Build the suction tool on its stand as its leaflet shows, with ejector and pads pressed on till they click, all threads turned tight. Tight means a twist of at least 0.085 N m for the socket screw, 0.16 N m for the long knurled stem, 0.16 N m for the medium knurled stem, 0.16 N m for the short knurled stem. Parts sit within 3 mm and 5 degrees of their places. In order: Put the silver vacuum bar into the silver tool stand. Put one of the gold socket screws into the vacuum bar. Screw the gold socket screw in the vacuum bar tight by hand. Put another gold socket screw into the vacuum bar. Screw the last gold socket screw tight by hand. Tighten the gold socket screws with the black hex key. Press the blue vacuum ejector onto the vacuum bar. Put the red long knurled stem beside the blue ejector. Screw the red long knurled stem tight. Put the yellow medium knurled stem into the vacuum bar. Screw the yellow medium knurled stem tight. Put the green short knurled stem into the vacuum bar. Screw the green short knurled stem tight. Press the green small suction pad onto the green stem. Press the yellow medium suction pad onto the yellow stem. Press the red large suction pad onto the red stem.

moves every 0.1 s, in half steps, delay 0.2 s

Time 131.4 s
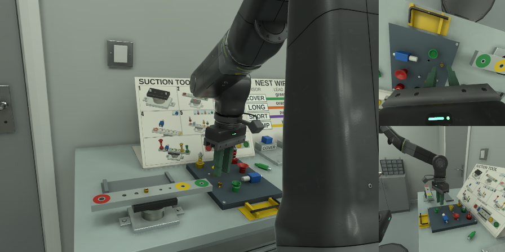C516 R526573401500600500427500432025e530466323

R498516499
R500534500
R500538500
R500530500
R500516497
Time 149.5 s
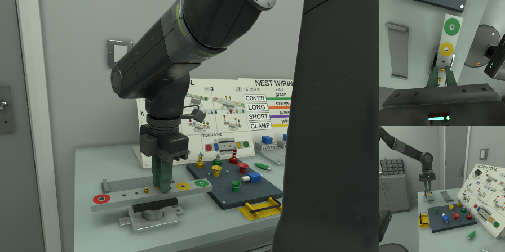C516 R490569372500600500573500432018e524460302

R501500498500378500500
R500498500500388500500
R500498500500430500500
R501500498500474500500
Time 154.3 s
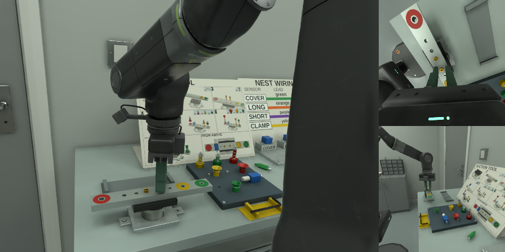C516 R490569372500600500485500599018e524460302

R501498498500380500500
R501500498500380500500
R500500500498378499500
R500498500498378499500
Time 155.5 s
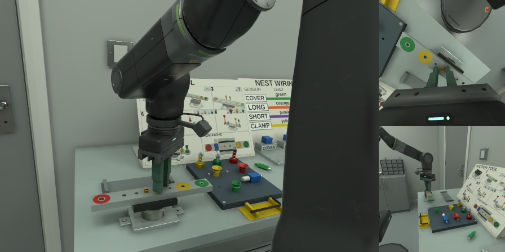C516 R490570372500600500471500404018e523460303

R501500498500380500500
R501500498500378500500
R500498500502378501500
R500498500502378501500
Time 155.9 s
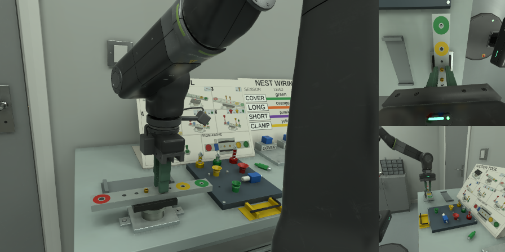C516 R490570372500600500556500417018e523460303

R501498498500380500500
R501500498500380500500
R501500498500386500500
R501500498500428500500
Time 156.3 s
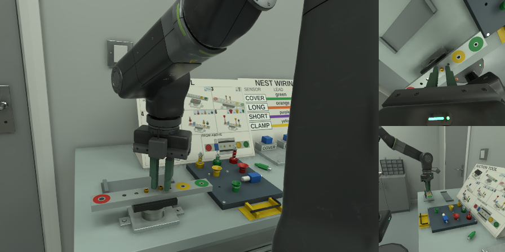C516 R490569372500600500600500493018e524460302

R501498498500474500500
hold
hold
R500500500500520500482
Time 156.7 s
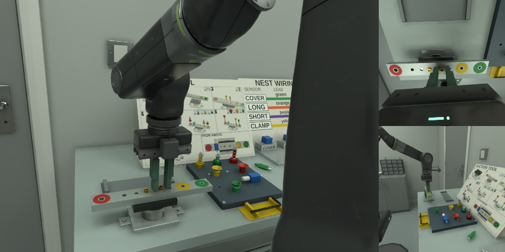C516 R490570372500600500589500546018e523460302

R500500500500542500500
R501500498500564500500
R501498498500584500500
R501498498500602500500
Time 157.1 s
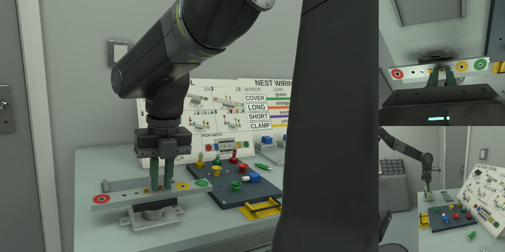C516 R490570372500600500595500532018e523460303

R503498500500614500500
R503498500501620498500
R501500498501622498500
R501500498500622500500
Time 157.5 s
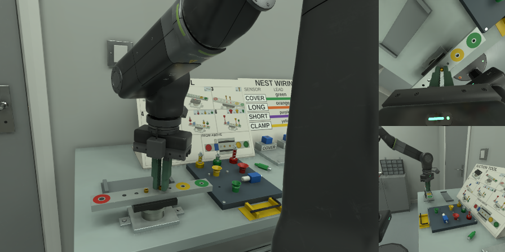C516 R490570372500600500592500462008e524460302

R501500498500622500500
R503500500500620500500
R503500500500620500500
R503500500500622500500
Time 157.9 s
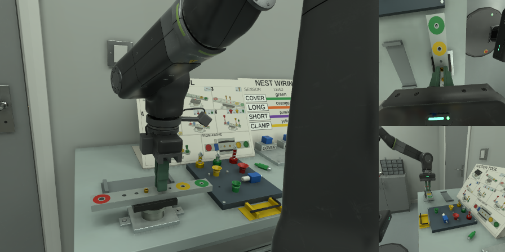C516 R490570372500600500527500404008e523460302

R503500500500622500500
R503500500500622500500
R503500500500622500500
R503500500500620500500
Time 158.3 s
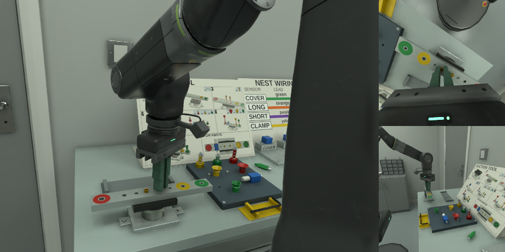C516 R490570372500600500442500419008e523460302

R503500500500620500500
R503500500500622500500
R503500500500622500500
R503500500500622500500
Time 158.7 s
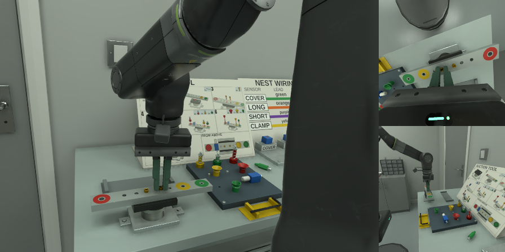C516 R490570372500600500400500494008e523460303

R503500500500622500500
R503500500500620500500
R503500500500620500500
R503500500500622500500
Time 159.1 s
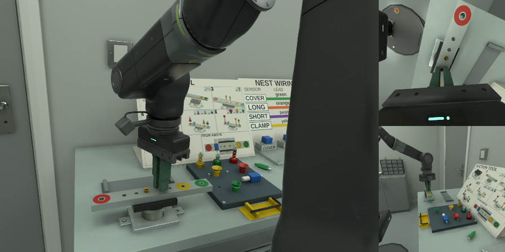C516 R490570372500600500434500575008e523460303

R503500500501622498500
R503500500501622498500
R503500500500612500500
R503500500500572500500
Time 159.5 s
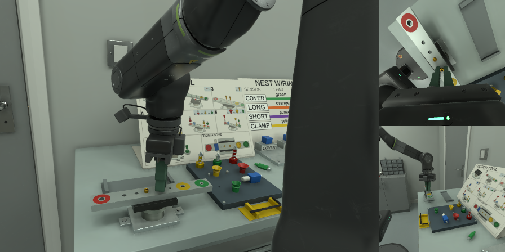C516 R490570372500600500517500599008e523460303

hold
hold
hold
R503500500500480500510
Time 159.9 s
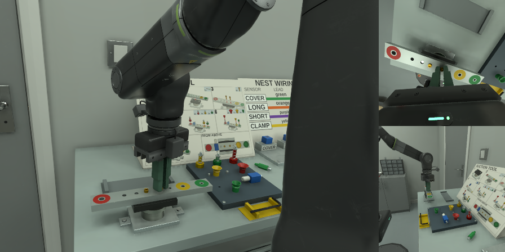C516 R490570372500600500566500576008e523460303

R503500500500458500500
R503500500500434500500
R503500500501414498500
R500500500500398500500
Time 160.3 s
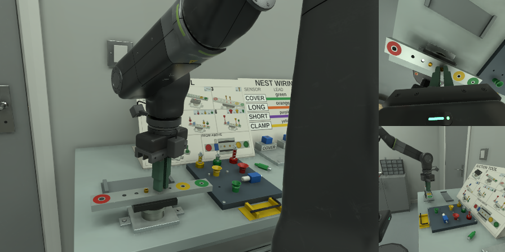C516 R490570372500600500554500584008e524460303

R500498497500388500500
R501498498500384500500
R501498498500382500500
R500500500500382500500
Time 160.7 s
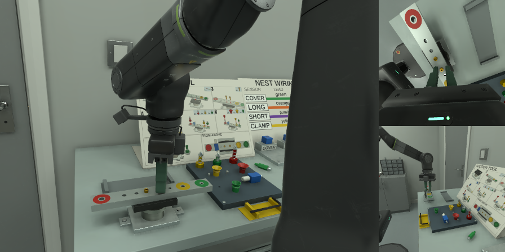C516 R490570372500600500486500599018e523460303

R500500500500382500500
R501500498500384500500
R501498498500384500500
R501498498500382500500
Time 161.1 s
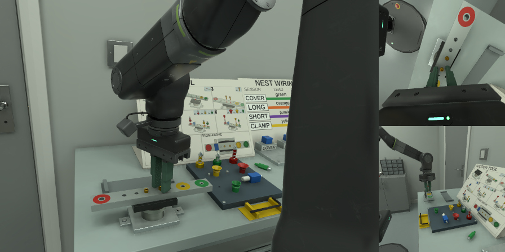C516 R490570372500600500415500553018e523460303

R501498498500382500500
R501500498500382500500
R501500498500384500500
R500500500500384500500
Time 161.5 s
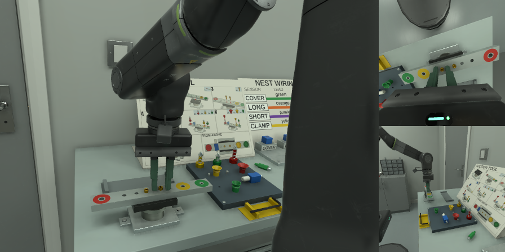C516 R490570372500600500405500469018e524460302

R500498500500382500500
R501498498501382498500
R501500498501382498500
R501500498500382500500
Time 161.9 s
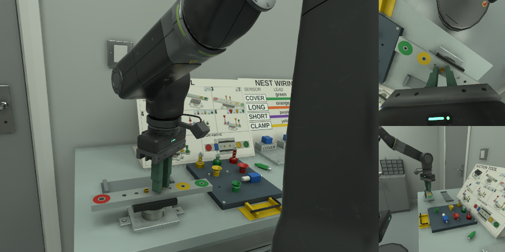C516 R490570372500600500462500408018e523460303

R500498500500384500500
R501498498500384500500
R501500498500382500500
R501500498500382500500
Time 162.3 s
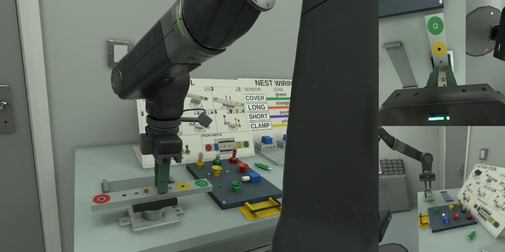C516 R490570372500600500546500411018e523460303

R501498498500390500500
R501498498500432500500
R500500500500474500500
R500500500
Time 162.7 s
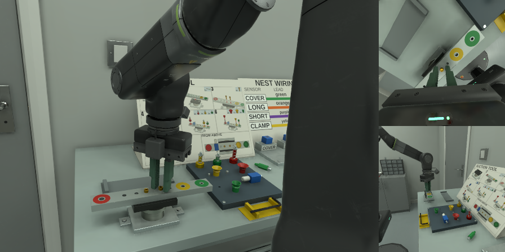C516 R490570372500600500597500476018e523460302

hold
R501498498502504501482
R501498498500520500500
R501500498500540500500
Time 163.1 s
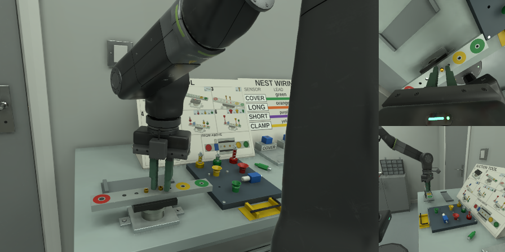C516 R490570372500600500599500487018e523460303

R501500498500564500500
R503500500500584500500
R503500500500602500500
R501500498500612500500
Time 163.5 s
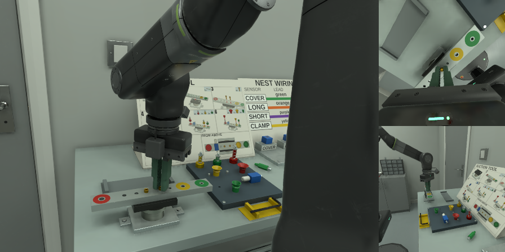C516 R490570372500600500592500460008e523460302

R501500498500616500500
R501500498500618500500
R501500498500618500500
R503500500500616500500
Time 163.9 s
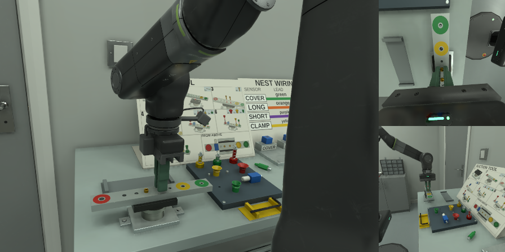C516 R490570372500600500535500406008e523460302

R503500500500616500500
R503500500500618500500
R503500500500618500500
R503500500500618500500
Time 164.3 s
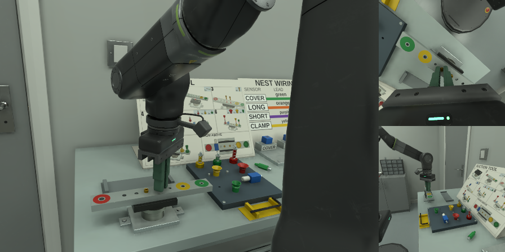C516 R490570372500600500452500412008e523460303

R503500500500618500500
R503500500500616500500
R503500500500616500500
R503500500500618500500
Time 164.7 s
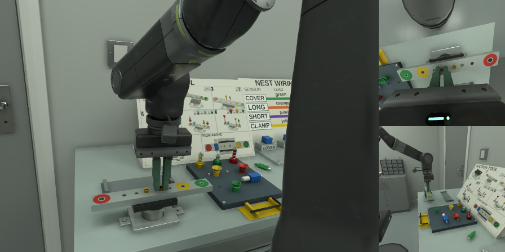C516 R490570372500600500402500481008e523460303

R503500500500618500500
R503500500500618500500
R501500498500620500500
R501500498500620500500
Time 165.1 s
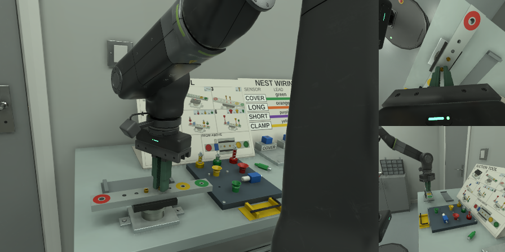C516 R490570372500600500421500562008e523460303

R501500498500618500500
R501500498500618500500
R500500500500618500500
R500500500500610500500
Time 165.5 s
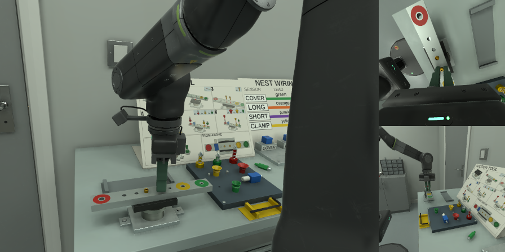C516 R490570372500600500496500600008e524460303

R500500500500570500500
R502500501500528500500
hold
hold
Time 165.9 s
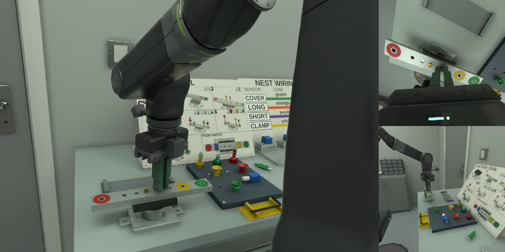C516 R490570372500600500564500577008e523460302

R503500500500498500510
hold
hold
hold
R500500500
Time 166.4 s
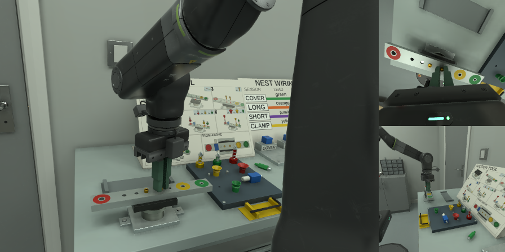C516 R490570372500600500566500575008e523460303

hold
hold
hold
R501488498500500500495
R506478500502498501500
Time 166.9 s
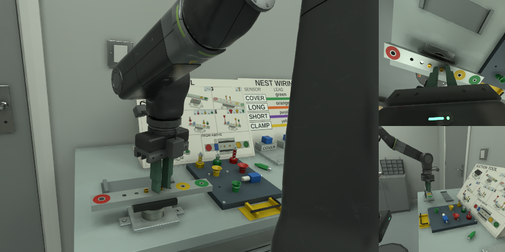C516 R490570372500600500565500576018e523460303

R526472501506484508500
R550474504511466518500
R580484506516454522500
R598498509519450521500
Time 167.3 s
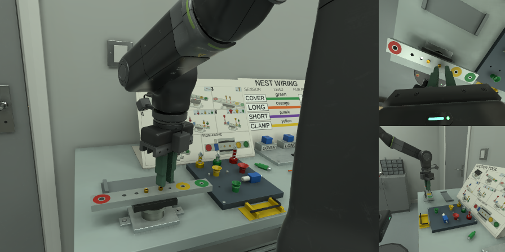C516 R493566372496600502559500581013e526459300

R607508508522450517500
R608512509528452511500
R608514509533454505500
R607518511535456499500
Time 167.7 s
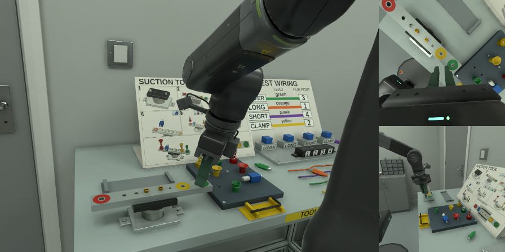C516 R514566374479597513527493596013e537457291

R609520512535458493500
R611520512536462486500
R610522511535464480500
R606522509535466478500
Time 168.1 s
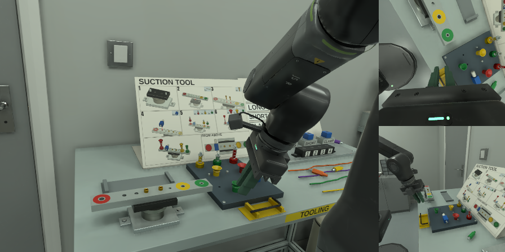C516 R537570376473592529496468595013e541456288

R587520509528472477500
R563514507520482480500
R531508503510490488500
hold
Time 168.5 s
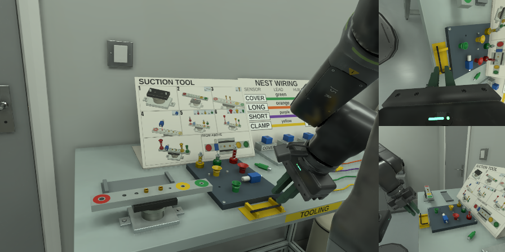C516 R558574378478587544470451582013e544456291

hold
hold
hold
hold
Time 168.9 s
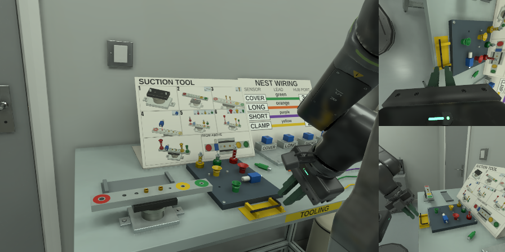C516 R560574378480586546466449579013e544456292

R497500500
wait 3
R493516508
R491532516
R490534518
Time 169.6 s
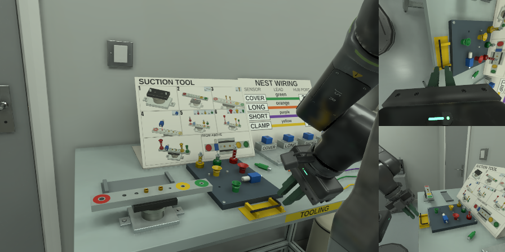C516 R560574378480586546466450579013e544456292

R493528515
R494524513
R494522510
R496512505
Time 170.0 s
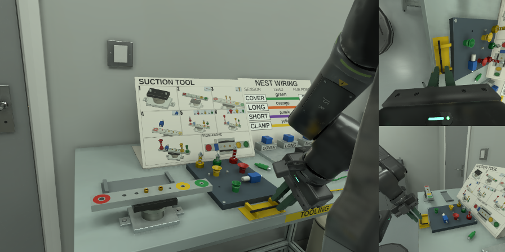C516 R558581382480586546466450579013e546458300

hold
hold
hold
R500500500500500500487
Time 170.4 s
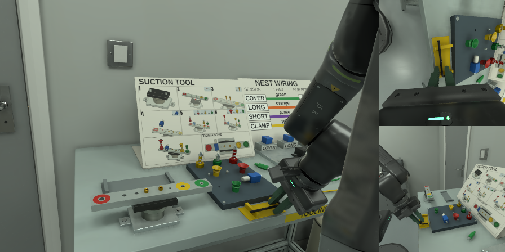C516 R558584383480586546466450579013e546459304

hold
hold
hold
hold
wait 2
